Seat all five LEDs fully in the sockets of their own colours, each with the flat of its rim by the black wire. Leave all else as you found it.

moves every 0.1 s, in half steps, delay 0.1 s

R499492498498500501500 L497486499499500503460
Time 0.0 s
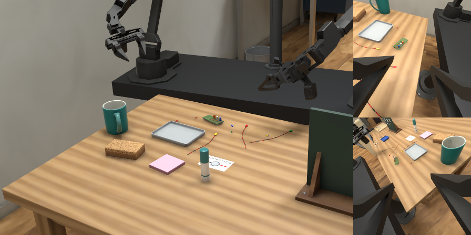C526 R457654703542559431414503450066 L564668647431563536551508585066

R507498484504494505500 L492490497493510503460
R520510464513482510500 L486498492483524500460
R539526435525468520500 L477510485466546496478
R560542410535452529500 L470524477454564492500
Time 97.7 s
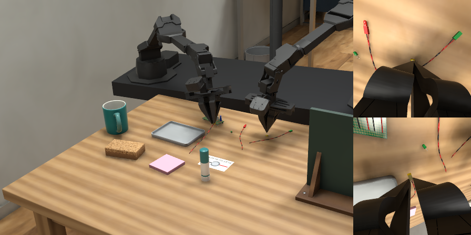C526 R521678626508588454592475469006 L563695617495600503586506449000

R448394542 L496512501
R452468538490500497500
R466528524495500498500 L495502498
R478556515499500498500 L493498492
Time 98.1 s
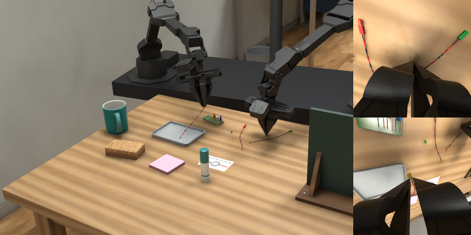C526 R515674631508588453592475469006 L562696617495600503586506449000

R487534505497500499500 L492498490
R494504500 L492498490498500501500
R497488497 L494498490
L492498490
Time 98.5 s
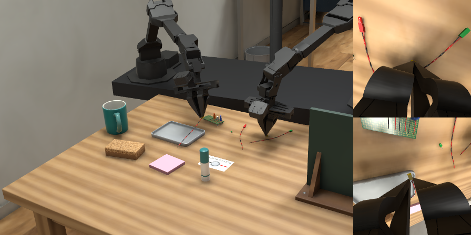C526 R513683633508589455592476469006 L562696616495600503586506449000

hold
L495498491
hold
hold
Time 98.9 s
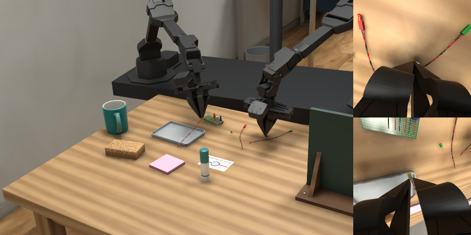C526 R513684633508589454592476469006 L561696615495600502586506449000

hold
hold
hold
R500466496493500498500 L492464495495514504500
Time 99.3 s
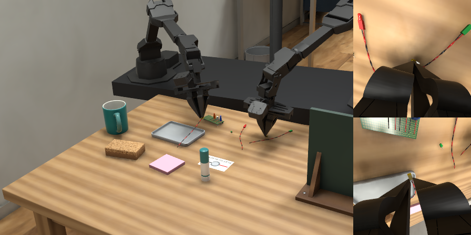C526 R513684633508589454592476469006 L561696615495600502586506449000

R500458496492500497500 L488440496492532507516
R502456495 L488450496491558505500
L487468501492578501500
L487476501492592501500
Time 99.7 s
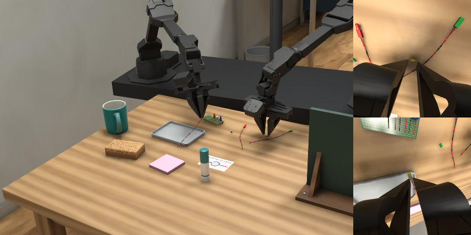C526 R513684633508589455592475469006 L562695615496600502574504433016

L488480502491598499500
L489486504493600498500
L490488506493600498500
L490488506495602498500
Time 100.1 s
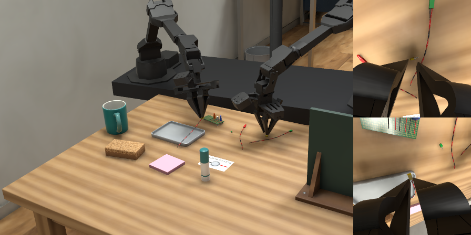C526 R513684633508589455592475469006 L561694616499600500529501404016

L491488504495600498500
L491486504497592497500
L493486503497582497500
L493486503497566497500
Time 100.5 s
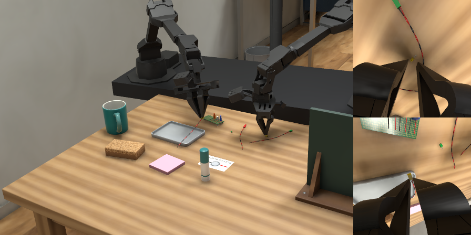C526 R513684633508589455592475469006 L561694617501600499475500403016

L492488501496550500500
L492488501496532501500
hold
hold
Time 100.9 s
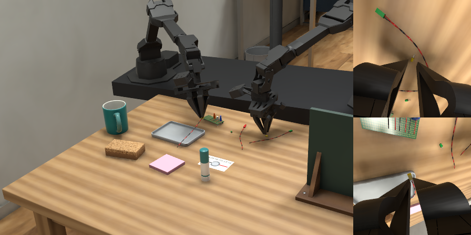C526 R513684633508589455592475469006 L561694617503600498450500413016

hold
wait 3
L493496503499514503500
L491506505501524502500
L491512505501524502500
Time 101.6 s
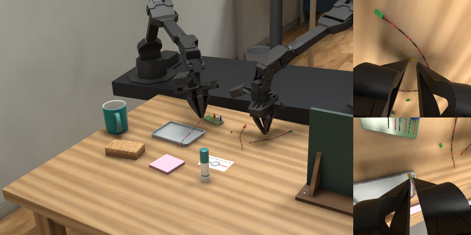C526 R513684633508589455592475469006 L561694617503600498448500414016

L493514505
L495508504
hold
L497498503
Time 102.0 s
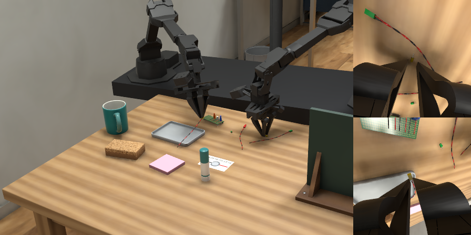C526 R513684633508589454592475469006 L560697618503600498440500420016

R502456495
hold
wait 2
L499498503500502500496
L501500502
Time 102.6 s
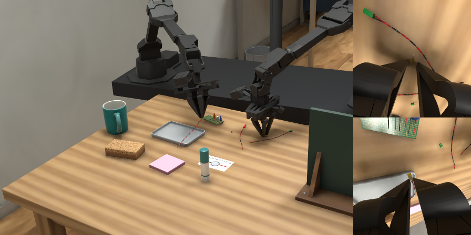C526 R513684633508589454592475469006 L560697618503600498440500420013

L503502501499500498500
L503502501
L503500501
hold
L503500501502500499500
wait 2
L502492499500500500500
L499484498498498501500
hold
L501482497
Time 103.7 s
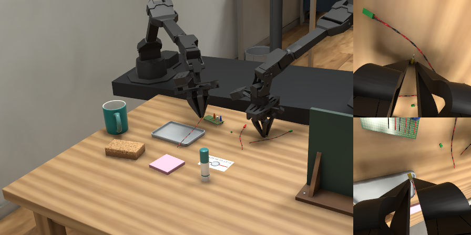C526 R513684633508589454592475469006 L561697618503600498440500420012

hold
hold
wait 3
L497482497497498503488
hold
